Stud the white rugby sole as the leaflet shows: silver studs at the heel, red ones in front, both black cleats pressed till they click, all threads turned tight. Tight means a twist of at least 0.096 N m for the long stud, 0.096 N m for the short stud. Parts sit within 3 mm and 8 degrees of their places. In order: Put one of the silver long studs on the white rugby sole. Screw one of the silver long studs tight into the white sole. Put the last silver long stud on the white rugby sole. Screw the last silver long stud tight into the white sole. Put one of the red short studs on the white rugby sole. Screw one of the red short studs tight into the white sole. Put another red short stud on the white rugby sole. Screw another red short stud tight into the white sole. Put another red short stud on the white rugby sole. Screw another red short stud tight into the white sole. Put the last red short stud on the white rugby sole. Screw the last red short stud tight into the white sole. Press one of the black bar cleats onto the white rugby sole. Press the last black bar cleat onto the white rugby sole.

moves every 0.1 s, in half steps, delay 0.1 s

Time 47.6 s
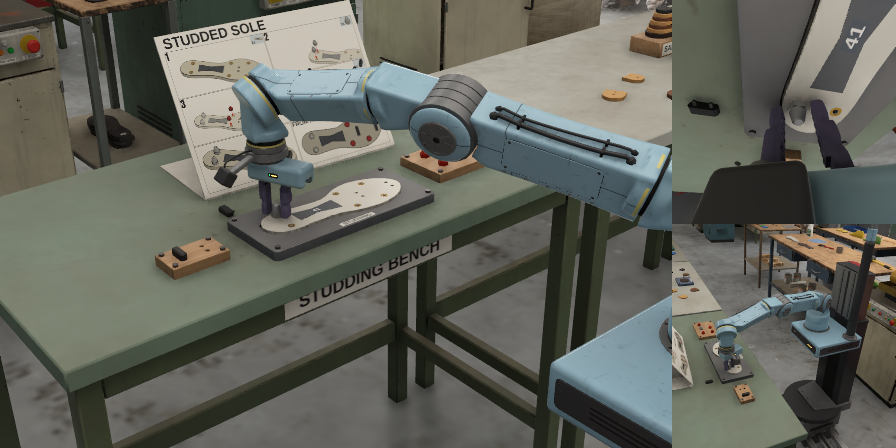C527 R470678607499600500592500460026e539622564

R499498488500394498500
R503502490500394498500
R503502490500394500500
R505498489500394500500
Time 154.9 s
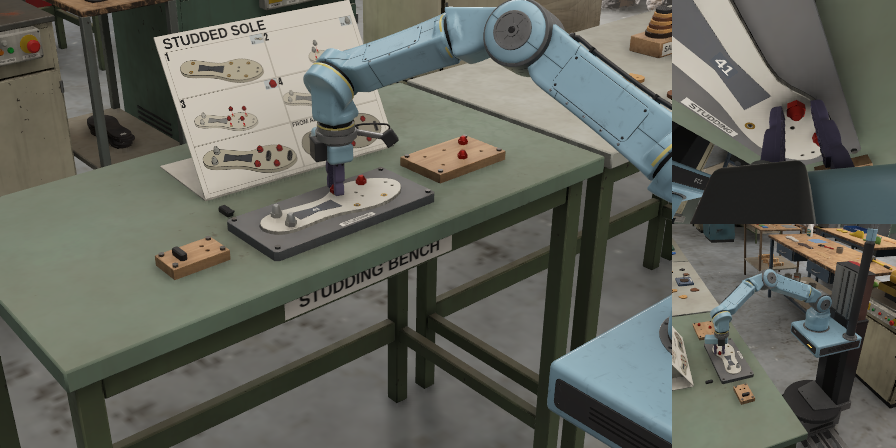C527 R499678625500600500451500587026e568602590

R507500505500406500500
R501500508500426500500
R497500508500452500474
R496500504500478500500
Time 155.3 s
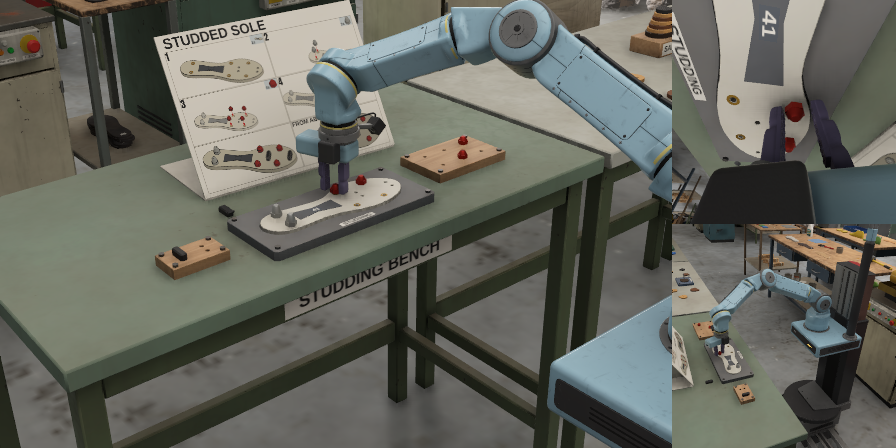C527 R500678626500600500413500550025e570602592

R498500502500494500500
R500500500
hold
hold
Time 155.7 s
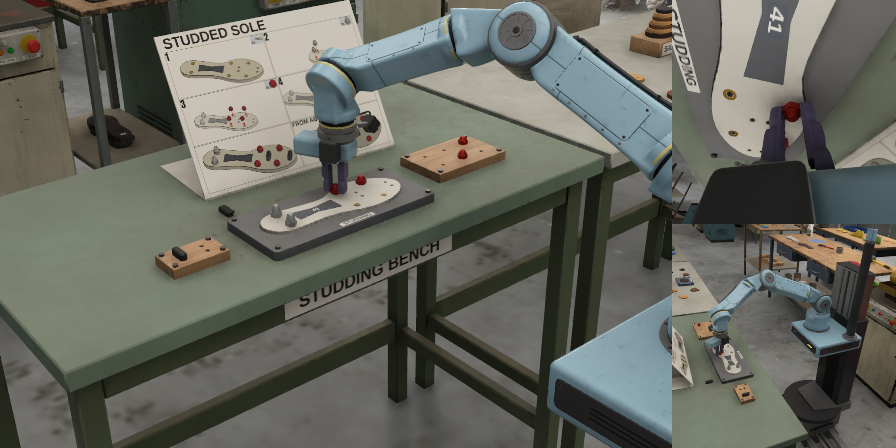C527 R499678626500600500410500544016e570603592

R500500500500512500500
R498500498500546500500
R496500496500578500500
R496500496500594500500
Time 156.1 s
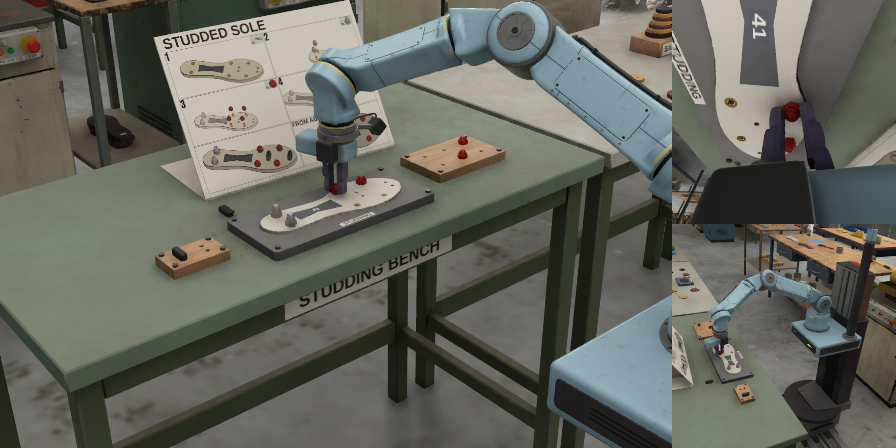C527 R499678626500600500429500571016e568603591

R494500497500600500500e491498491
R494500497500602500500
R492500499500604502500
R492500501500606502500
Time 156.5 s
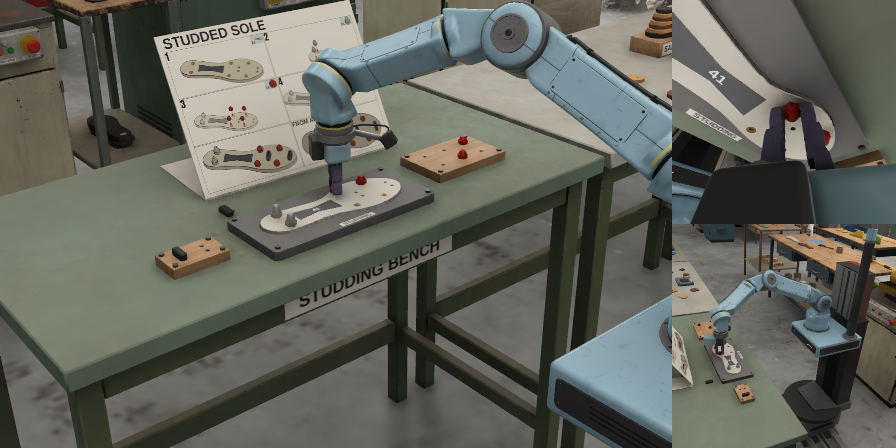C527 R498678625500600500499500600016e566602588

R492500501500606500500
R492500503500604500500
R494500505500606500500
R495500507500606500500
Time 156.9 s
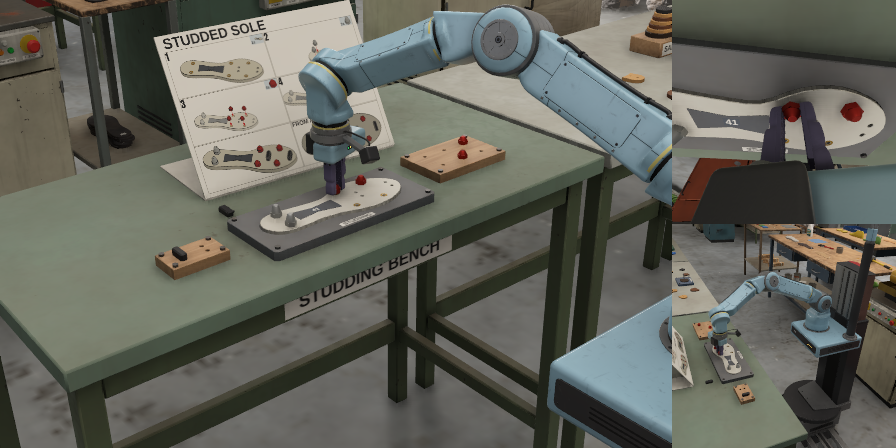C527 R496678626500600500572500570016e562602585

R497500506500606500500e489506491
R497500506500606500500
R499500508500604500500
R501500508500604500500
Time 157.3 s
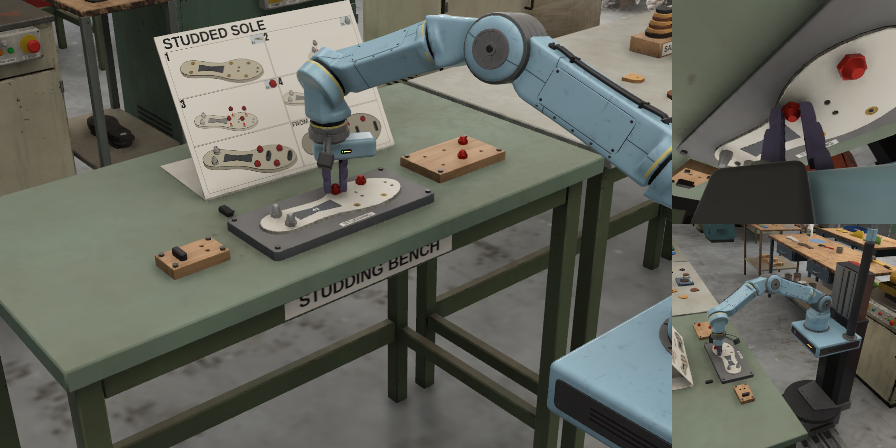C527 R495678627500600500600500496016e559603583

R503500508500604500500
R503500508502606500500
R505500506502606500500
R507500505500604500500
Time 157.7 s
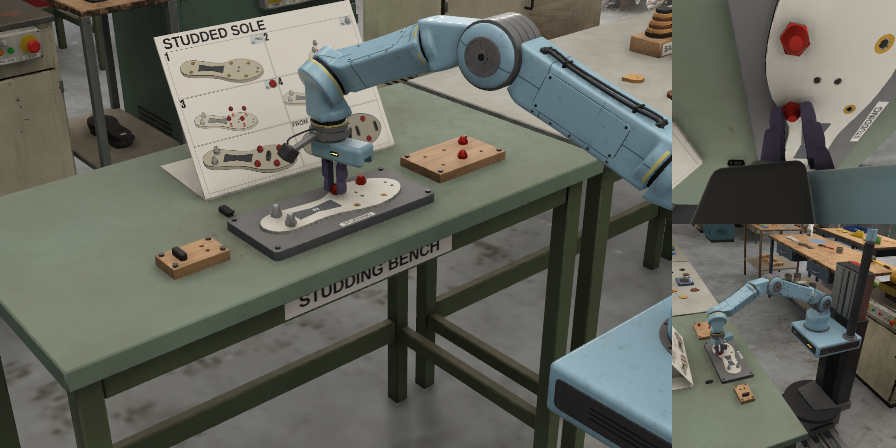C527 R496678629500600500567500426016e557603580

R506500503500600500500e495496492
R506500503500588500500
R504500502500562500500
R502500502502528500500
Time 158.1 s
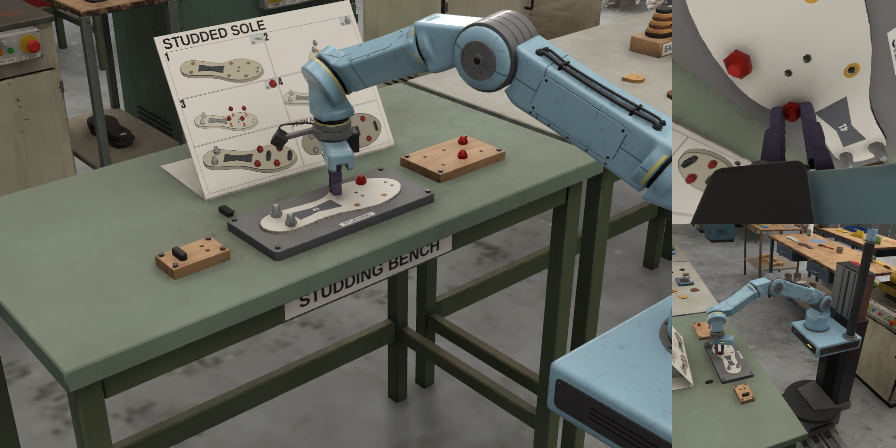C527 R497678629500600500509500400016e555602578

hold
hold
R500500500500500500510
hold
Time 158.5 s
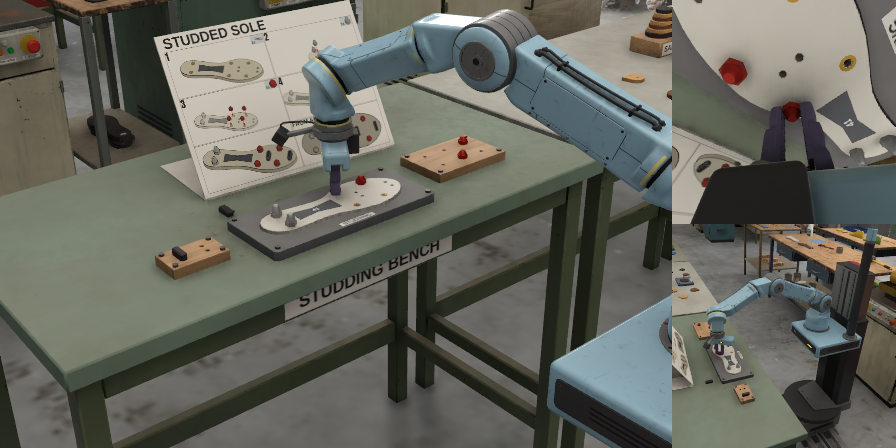C527 R497678629500600500506500400016e555602578

hold
R500500500
R500500500500496500500
R498500504500480500500
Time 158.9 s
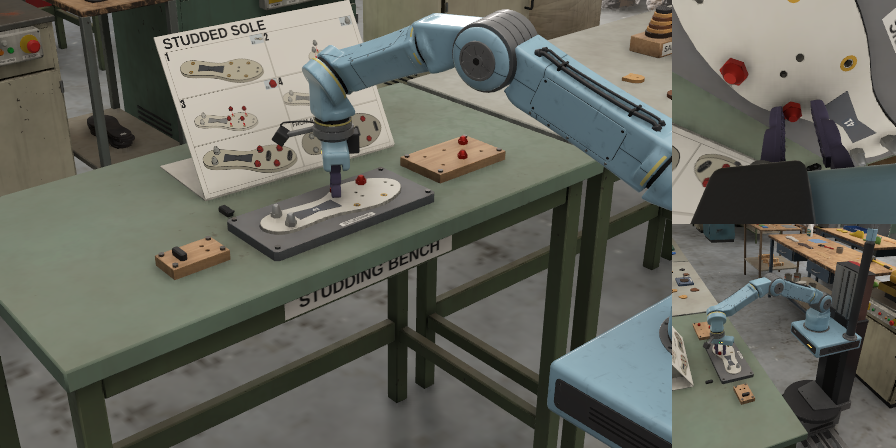C527 R497678629500600500506500400026e556602578

R495500507500460500500
R492500503500430500500
R492500497500406500500
R491500493500396500500
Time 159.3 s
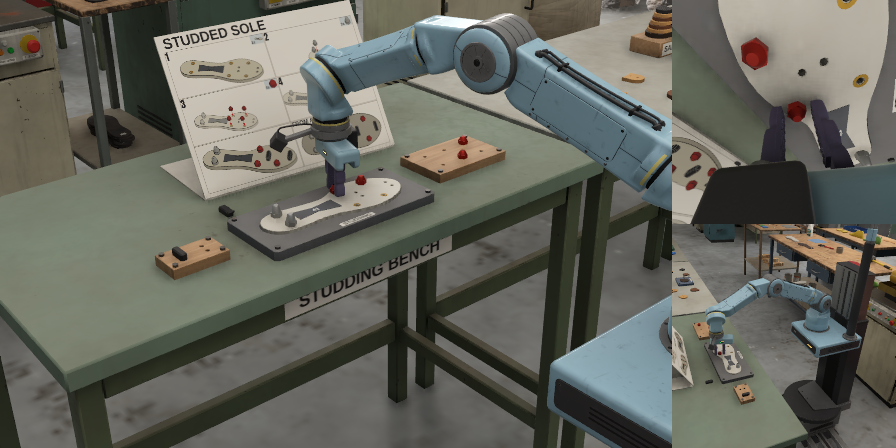C527 R496678630500600500546500411026e556604579

R491500493500394500500
R493500491500392500500
R495500490500394500500
R499500490500392500500
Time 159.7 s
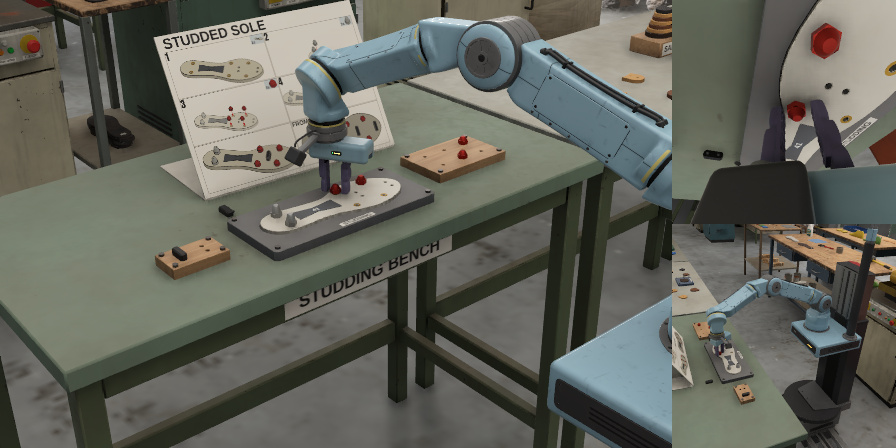C527 R494678628500600500596500472026e557604581

R501500488500390500500e516494515
R503500488500392500500e518494514
R505500491502394500500e517492512
R507500491502394500500
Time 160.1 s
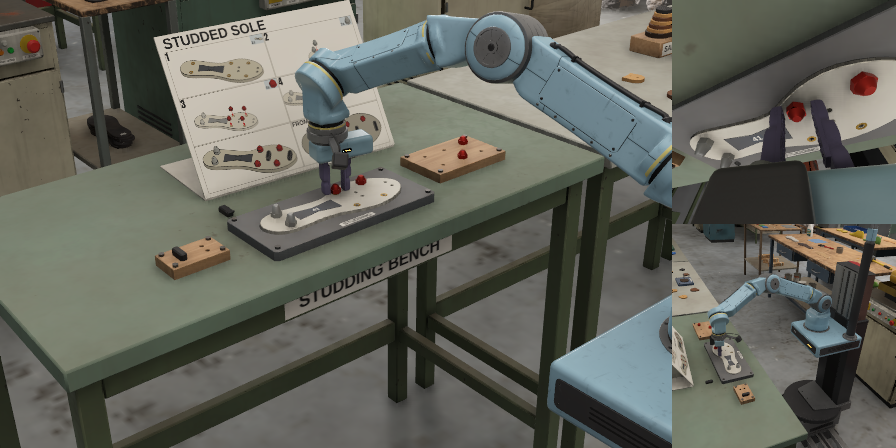C527 R495678625500600500580500560026e561603585

R509498493500394500500
R510500495500396498500
R512500497500394500500
R512500497500394500500
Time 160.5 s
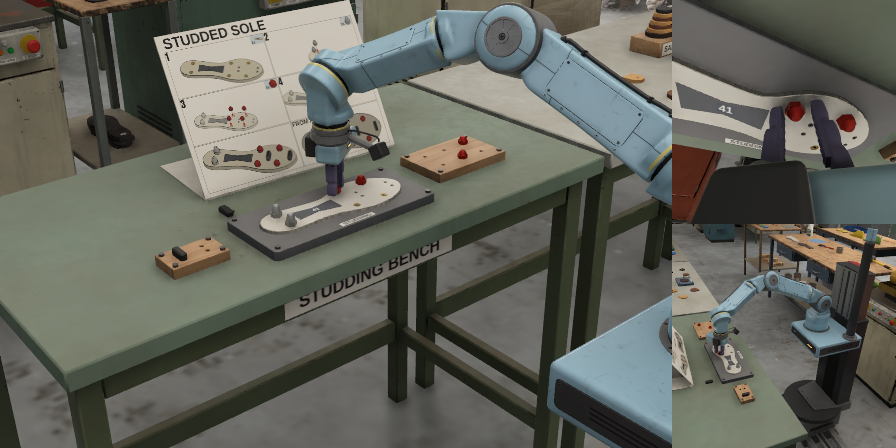C527 R497678624500600500511500599026e565601587

R512500503500398500500
R508502503500398500500
R509500505500400500500
R509500507500402500500e514508519
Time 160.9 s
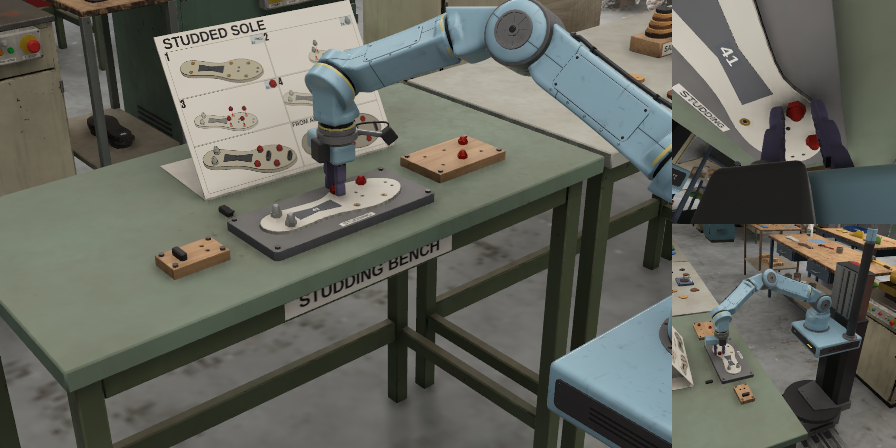C527 R499678625500600500438500578026e569601591

R503500508500422500500e510514517
R497500508500448500474
R496500504500472500500
hold
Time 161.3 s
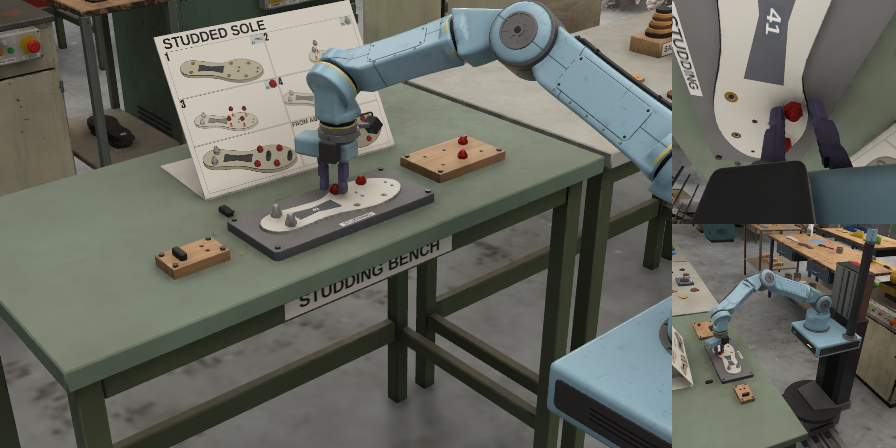C527 R499678626500600500411500546021e570603593

hold
hold
hold
R500500500500508500500
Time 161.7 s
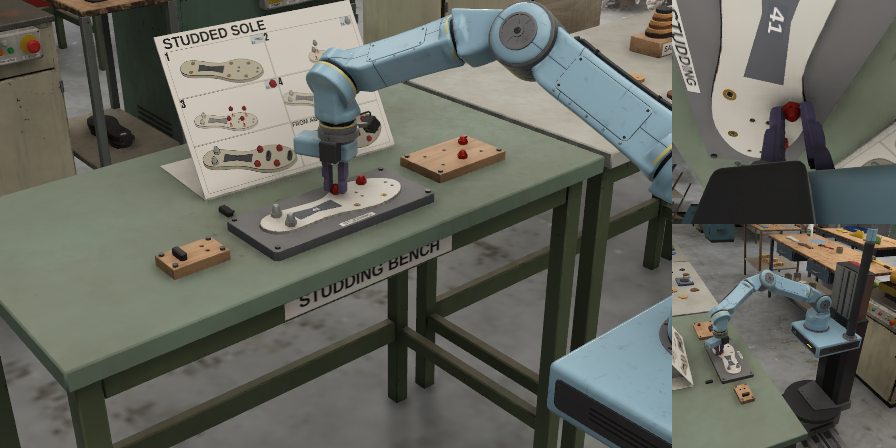C527 R499678626500600500410500544016e570604593

R498500498500540500500
R498500496500574500500
R496500496500592500500
R494500497500598500500
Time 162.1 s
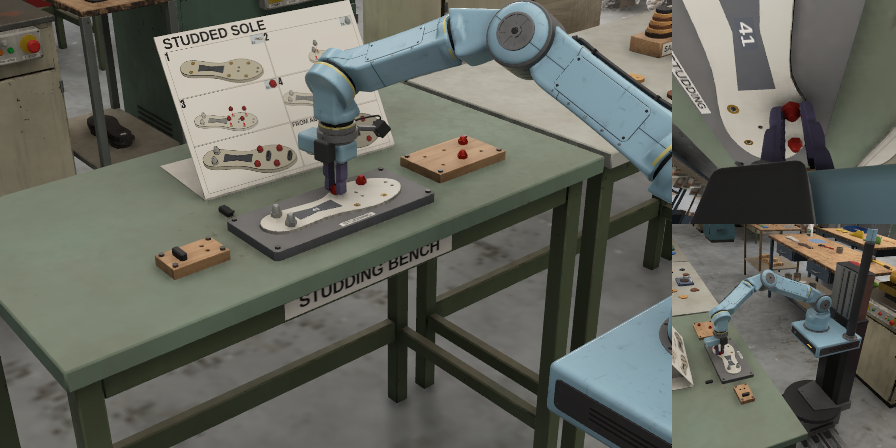C527 R499678626500600500441500581016e568603591

R494500497500602500500
R492500499500604500500
R492500501500606500500e487502491
R492500501500604500500
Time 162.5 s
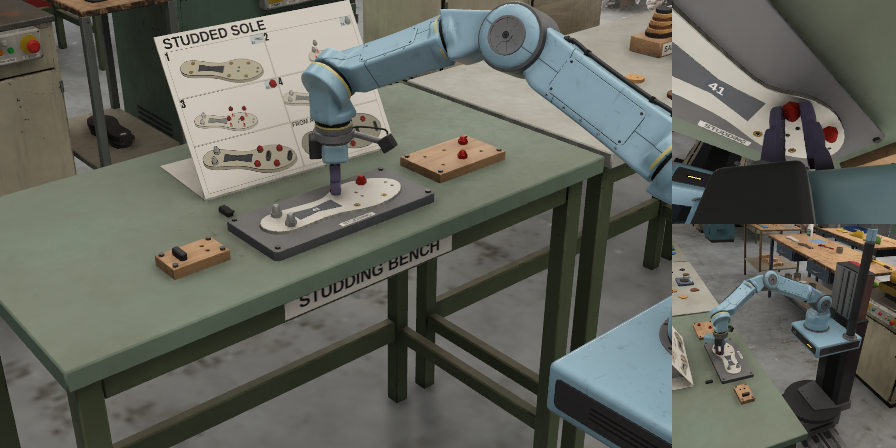C527 R497678625500600500506500600016e566602588

R494500503500604500500
R494500505500604500500
R494500505500606500500
R495500507500606500500
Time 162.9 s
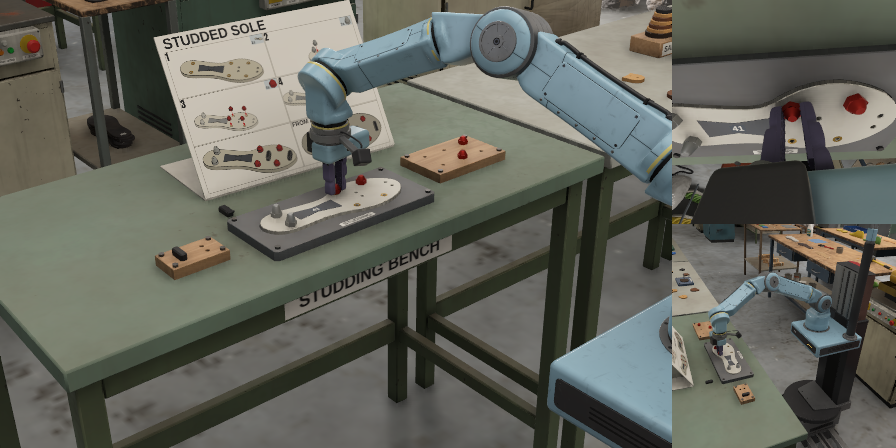C527 R496678626500600500576500565016e563602586

R497500506500606500500
R499500508500604500500
R501500508502604500500
R503500508502604500500e493500493
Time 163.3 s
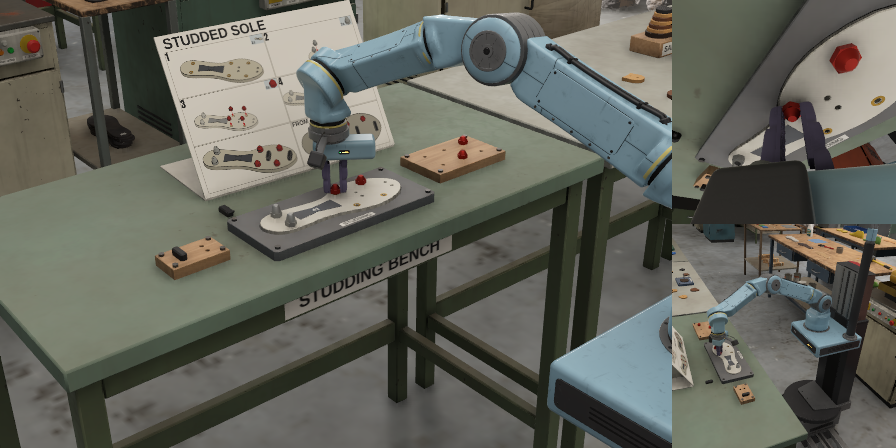C527 R495678627500600500600500491016e559603583

R503500508500606500500
R505500508500606500500
R505500506502604500500
R506500503502600500500
